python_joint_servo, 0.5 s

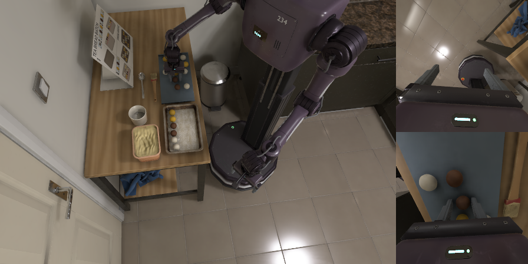R joints -33 34 19 84 -54 -41 -7, 218 -465 823, 0 0 -100, 77 -64 0, 45. L joints -5 -1 6 97 -18 -92 11, 423 240 926, 0 0 -100, 0 -100 0, 110. Torso joints 945. Base. Camera 824 370 2014, -34 -35 -87, -73 68 1
right.servo_j([-0.575, 0.585, 0.324, 1.464, -0.944, -0.709, -0.120])
right.gripper.move(0.045)
left.servo_j([-0.084, -0.016, 0.112, 1.685, -0.309, -1.603, 0.198])
left.gripper.move(0.110)
torso.move(0.945)
base.move(0.000, 0.000, 0.000)

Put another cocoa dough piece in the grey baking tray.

right.servo_j([-0.572, 0.589, 0.322, 1.460, -0.948, -0.707, -0.124])
right.gripper.move(0.026)
